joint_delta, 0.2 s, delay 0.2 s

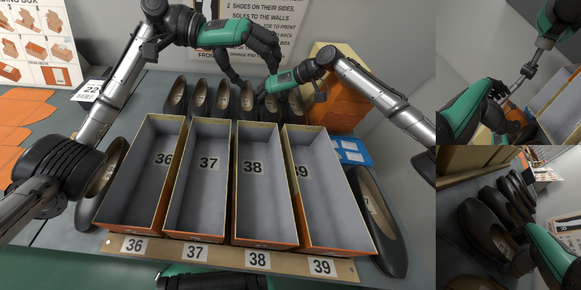R joints 72 46 -54 73 93 -64 -74, 655 -244 18, 33 -6 -94, 17 99 0, 48, tips 15 12 125, 21 76 125, 4 74 125, -13 73 121, -28 88 109. L joints 71 7 -36 75 111 -82 -65, 494 -115 221, -15 -65 -74, 38 65 -66, 63, tips 15 -7 124, 21 -86 126, 4 -86 125, -13 -86 122, -27 -88 109. Torso joints 174. Base. Head -5 41. Camera 175 -7 407, 60 -6 -80, -8 -100 2

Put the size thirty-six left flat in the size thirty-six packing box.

R502502501506499498506485t503537491i499478495m500489497r500495499l500501500 L500501500502499501501499t500500500i500500500m500500499r500501500 B500500500
